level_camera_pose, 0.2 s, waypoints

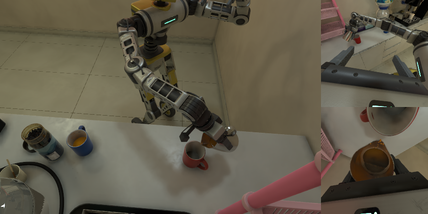R 231 603 310, 60 80 -8, -46 42 78, 79. L 242 353 824, -51 43 -74, -74 22 64, 110. Camera 749, 2 80 60, 100 -2 0
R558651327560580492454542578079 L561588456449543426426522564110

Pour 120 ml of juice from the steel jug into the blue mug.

R558654327569572494460545580069
